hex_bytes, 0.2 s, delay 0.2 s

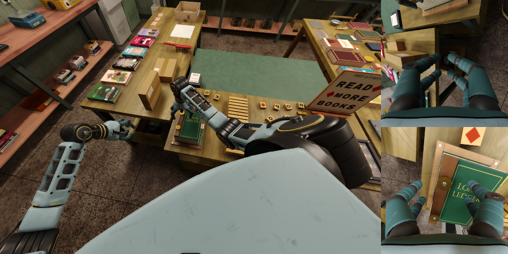R -48 621 442, 0 100 0, 100 0 8, 81, tips 18 -49 131, 19 48 131, -19 48 131, -19 -48 131. L -300 552 304, 33 80 51, -14 57 -81, 11, tips 19 13 131, 19 -14 131, -19 -14 131, -19 14 131. Base. Head -30 60. Camera 740, 0 87 50, 100 0 0

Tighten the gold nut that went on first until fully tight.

71C7BC6A2800800800453800800800800800800800800800800800800800800800800800800E5F800800800800800800800800800800800800800800800800800
